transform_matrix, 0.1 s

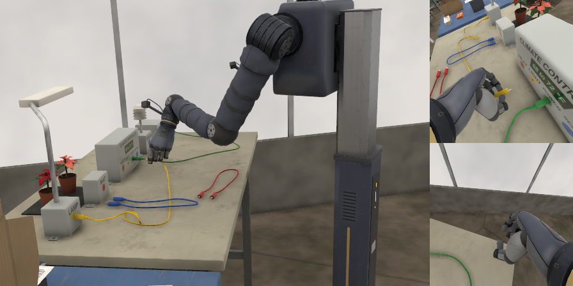R 553 -440 132, 41 16 -90, 36 -93 0, 13, tips 17 27 106, 17 67 108, 6 43 74, -10 40 66, -21 39 59. L 563 169 42, 35 0 -94, 37 -92 14, 1, tips 18 -34 106, 19 -57 108, 7 -45 62, -10 -43 56, -22 -41 51. Base. Camera -533 1480 571, 52 -81 -27, -85 -52 -4
right matrix: 0.838 0.361 0.409 0.553 0.324 -0.933 0.160 -0.440 0.439 -0.002 -0.899 0.132; gripper: 0.013; thumb: 0.017 0.027 0.106; index: 0.017 0.067 0.108; middle: 0.006 0.043 0.074; ring: -0.010 0.040 0.066; little: -0.021 0.039 0.059
left matrix: 0.859 0.372 0.352 0.563 0.397 -0.918 0.002 0.169 0.324 0.138 -0.936 0.042; gripper: 0.001; thumb: 0.018 -0.034 0.106; index: 0.019 -0.057 0.108; middle: 0.007 -0.045 0.062; ring: -0.010 -0.043 0.056; little: -0.022 -0.041 0.051
base: 0.000 0.000 0.000

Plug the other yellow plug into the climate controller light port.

right matrix: 0.838 0.361 0.409 0.553 0.324 -0.933 0.160 -0.440 0.439 -0.002 -0.898 0.132; thumb: 0.016 0.027 0.106
left matrix: 0.854 0.388 0.347 0.574 0.413 -0.911 0.004 0.174 0.317 0.140 -0.938 0.035; gripper: 0.000; thumb: 0.019 -0.043 0.101; index: 0.021 -0.048 0.103; ring: -0.011 -0.042 0.056
